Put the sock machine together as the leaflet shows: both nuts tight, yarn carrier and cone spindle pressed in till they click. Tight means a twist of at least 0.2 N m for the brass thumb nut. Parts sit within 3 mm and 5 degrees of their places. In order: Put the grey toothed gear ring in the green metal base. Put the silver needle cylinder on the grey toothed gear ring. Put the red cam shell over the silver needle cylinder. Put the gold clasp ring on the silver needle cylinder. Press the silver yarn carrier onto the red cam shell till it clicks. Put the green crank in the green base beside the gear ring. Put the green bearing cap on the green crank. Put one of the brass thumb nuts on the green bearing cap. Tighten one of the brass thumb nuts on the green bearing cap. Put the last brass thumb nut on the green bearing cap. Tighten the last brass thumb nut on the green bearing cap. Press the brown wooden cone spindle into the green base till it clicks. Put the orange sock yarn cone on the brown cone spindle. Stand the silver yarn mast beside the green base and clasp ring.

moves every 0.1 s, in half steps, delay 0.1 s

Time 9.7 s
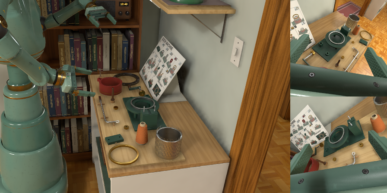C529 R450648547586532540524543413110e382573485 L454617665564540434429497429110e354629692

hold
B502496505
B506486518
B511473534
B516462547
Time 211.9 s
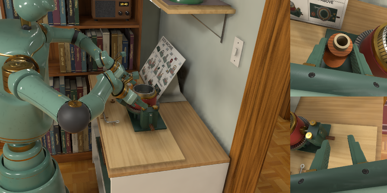C529 R505661530564564542554501416035e452621437 L493686632575563519523502403046e406640676

L497536499
L497528499
L498518501e505502496
hold
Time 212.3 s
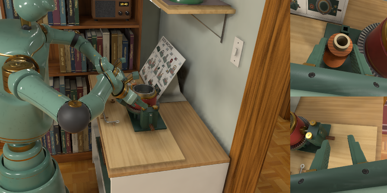C529 R505661530564564542554501416035e452621437 L493693632575563519523502403046e406643675

L500502500500500500500
hold
hold
R493506510501506506495 L500500500500500500520
R484514523504514514500 L499498498
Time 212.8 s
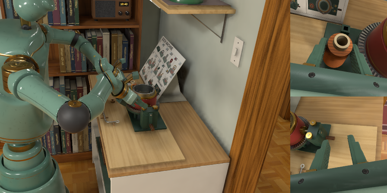C529 R505661530564564542554501416035e452621437 L493694632576562519523502403046e406643675

R473524541509522524500
R460534556514530535500
R453542565517538543500
R449544572516540545500 L498498501
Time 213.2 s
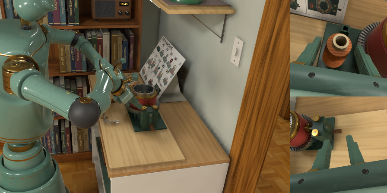C529 R499667539558572537538516409030e460622447 L493694632576562520523502403066e406643675

R447542572516540545500 L493492499
R447542572519540546500 L485484496
R447542572519540546500 L471472494
R445542573518540544500 L461460491
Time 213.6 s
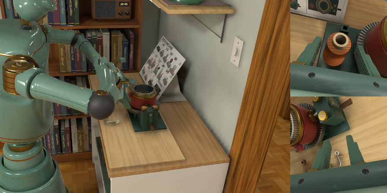C529 R490675553544584533506534406030e469626465 L492693632576562519523502403066e405642676

R446542575518540544500 L457450493501504502500
R446540575519540546500 L460442490501510502500
R446538575519540546500 L485438467501520502500
R446538575519540546500 L515432441499528503500
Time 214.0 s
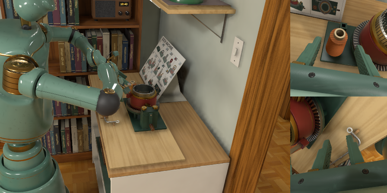C529 R477686571520591535459541419030e472633480 L483682630576563517520502402066e400638679

R449538576518540544500 L530432427499530503500
R450538578518540544500 L533438423499528503500
R448538579521540545500 L531448424499528503500
R451536575520538544500 L530460427499526503500
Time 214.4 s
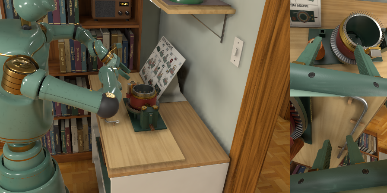C529 R465695589500590544424529442030e469644492 L488668615576565500499502400066e409632677

R454534572519538542500 L524476443500520500500
R458530567517536538500 L516488462500512500500
R470520551512526527500 L506496484498506501500
R481514531510516517500 L500498496
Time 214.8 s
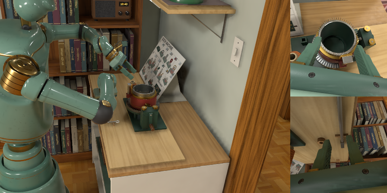C529 R455703605487580558405506470030e463656501 L494662602575566489484502401066e417630672

R491506513
R499500503503502501500
hold
hold
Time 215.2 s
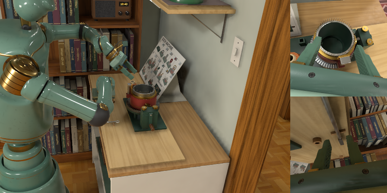C529 R452705609485577562403499477030e460660503 L494662602574566488483501401066e418630672

hold
R500506500
R501514502
R498522505499502498500
R499528507
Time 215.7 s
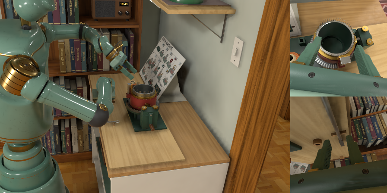C529 R453707609485577562403500477030e460661503 L494662602574566488483501401066e417630672

R499530507
R497526508
R498518505
R499512503
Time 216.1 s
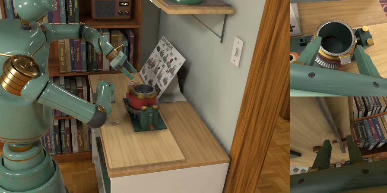C529 R452713611486577562403500477030e457664505 L494662602574566488483501401066e417630672

hold
hold
R499498498500500500470
hold
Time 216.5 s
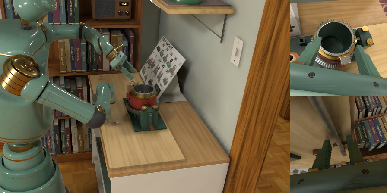C529 R452715612486577562403500478030e457664506 L494662602574566488483501401066e417630672

hold
hold
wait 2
R500490500 L491490495504506500475
R500476500 L482478489509514500500
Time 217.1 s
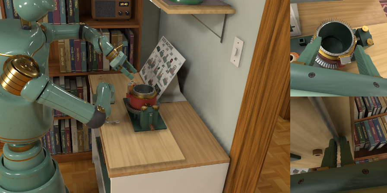C529 R452715611486577562403500478008e457664506 L494662602574566488483501401066e417630672

R501454497499504503500 L467460480512526503500
R504438494500510509500 L453444473518536505500
R506438489500522524500e521474484 L444436468521542503500
R510446484499536540500 L440430466524546504500
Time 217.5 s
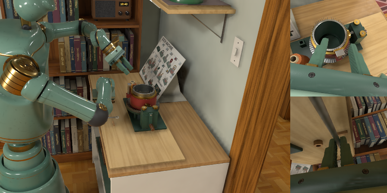C529 R453708611486577563402498480008e460661504 L489656599571568482469508405041e417624673

R514452483497542547500 L440428464525548506500
R517452484496542550500 L438428465523548507500
R514454483497542552500 L439432468523546507500
R512454483497542552500 L447440471520540506500
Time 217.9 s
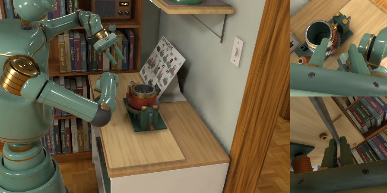C529 R456695607480572567408464512008e463657499 L474639591559575471435523428041e416611673

R516454482494542553500 L461454478515530504500
R516454482492538554500 L474472486510520502500
R514454483492538554500 L486486493
R514454483492538554500 L497494497501502502500
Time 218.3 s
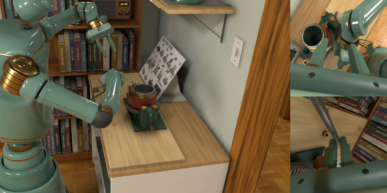C529 R459685603474565571438432539008e465655493 L465629586549581467419528448041e417602671

R514454483492536554500
R516454482490534555500 L500500500
R514454483488534556500
R514454483488532556500
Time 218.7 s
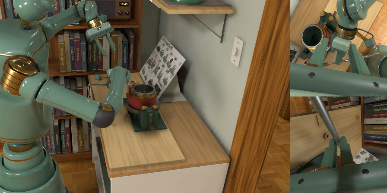C529 R462675599469558575485419557008e467650487 L465628586548581467419528449041e418602671

R514454483488532556500
R516452482487532559500
R516452482485530559500
R514454483485528558500
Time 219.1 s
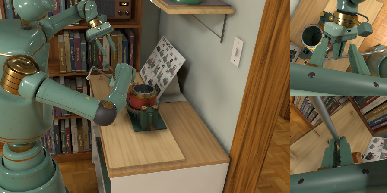C529 R466665595464551578535429562008e468645483 L465628586548581467419528449041e418602671

R514456483486526555500
R512458483487524552500
R509468487490518540500
R506480493494510525500
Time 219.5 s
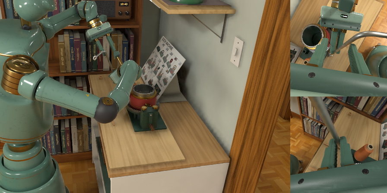C529 R469655592460544581572460557008e470639479 L465628586548581467419528449041e418602671

R503490497499504512500
hold
hold
hold
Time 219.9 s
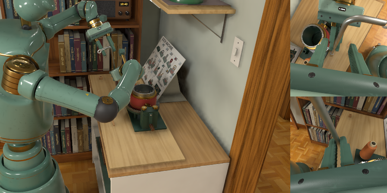C529 R470653591459541582579470554008e470638478 L465628586548581467419528449041e418602671

L501504497499502498500
L506512495498502496500
L512522492497500497500
L513528490497500497500
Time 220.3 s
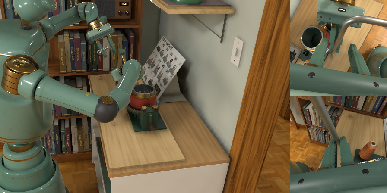C529 R470653591459541582578470554008e470638478 L466630585549580466419529449041e418603671

L515528489
L514524492
L508516494
L505510496
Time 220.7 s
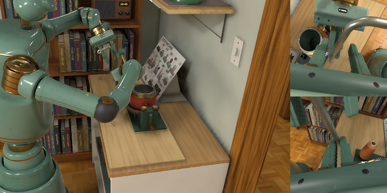C529 R470653591459541582578470554008e470638478 L469636583550579465419529449041e421608670

hold
hold
L498500501500500500460
hold
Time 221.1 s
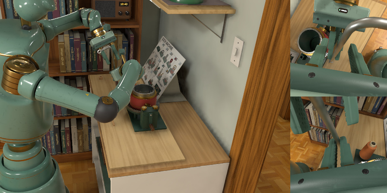C529 R470653591459541582578470554008e470638478 L470637583550579465419529449041e421609669

hold
L499498498
hold
hold
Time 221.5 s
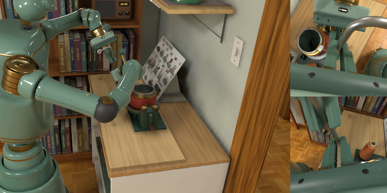C529 R470652591459541582578470554008e470638478 L470637583550579465419529449008e421609669

hold
R498498501500500500526
hold
hold
R499500498
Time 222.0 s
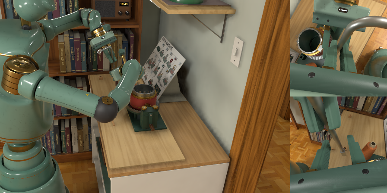C529 R470652591459541582578470554034e470638478 L470638583550579465419529449008e421609669

R500498496
R502496490 L498496501
R506492484 L507490510499494498500e493488503
R510488478502500495500 L521484521497486497500
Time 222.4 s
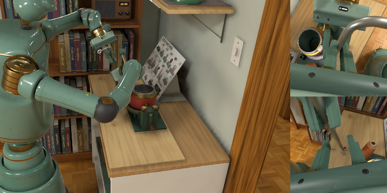C529 R470652590459541582578470554034e470638477 L470637583550579465419529449008e421609669

R514484472513492474500 L541484543490474498500
R515486471524484452500 L559488561487464495500
R512494483532482430500 L568498572486460493500
R509500496536486415500 L572506577484456494500
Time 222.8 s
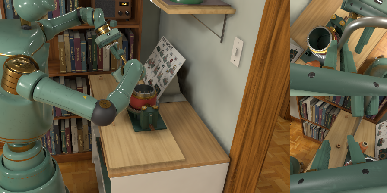C529 R473649584462541583567451555034e468639472 L479635592558576470430526433008e418609672

R505506506535490407500 L574512580484454494500
R502508510530490403500 L574514580487456495500
R502508510523490401500 L571516579487456495500
R503510512515492403500 L569520579484454494500
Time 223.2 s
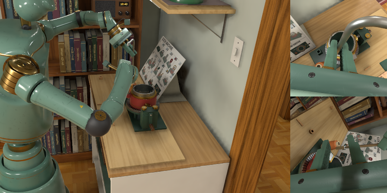C529 R475650585482539590510409541034e464648468 L495637609568571483457519412008e415614675

R501510513509494399500 L567532575483452492500
R501510511503494400500 L560546569484452494500
R502510510495494401500 L547562555484454494500
R502512510487494400500 L533570540486460493500
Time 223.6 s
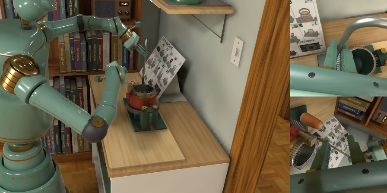C529 R476653587505537593441426533034e462653468 L510645626574567500492509401008e416620674

R504510509479494402500 L517556523491470495500
R502510508473494402500 L508538512495480498500
R503510507468494405500 L502518505
R503510507460494408500
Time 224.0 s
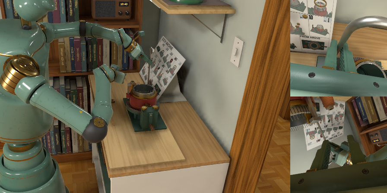C529 R476655589529537588406493534034e461655472 L516657632575565513516501401008e418627672

R501510506453494412500
R501510506448492414500
R501512506442492421500e528458551
R500512504436492423500e527452560 L499498498
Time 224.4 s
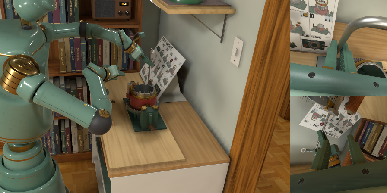C529 R477658591551538577425564517034e465651480 L516658633575565513517501401008e418627671

R500510504430492429500e522452567
R500512504426490435500e515452572
R498512505422490439500e510452575
R499512503417490443500e505452579
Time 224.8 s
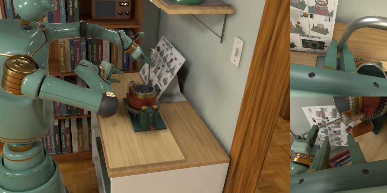C529 R477660592567540563466591477034e470641494 L516658633575565513516501401008e419627671

R497510503414486451500e499450575
R497510503409482456500e495450571
R496508502408478458500e491446563
R496508502411474464500
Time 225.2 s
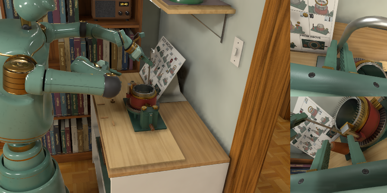C529 R477663593580544540511556418034e470629510 L516658633575565513516501401008e419627671

R498504501428476473500
R497502499454484486500
R497500499477492493500
hold
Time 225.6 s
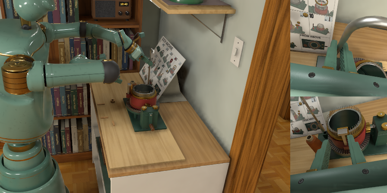C529 R477665594584545530533502405034e468620519 L516658633575565513516501401008e418627671

hold
L497502497500498500500
L496508495
L497508493500498500500
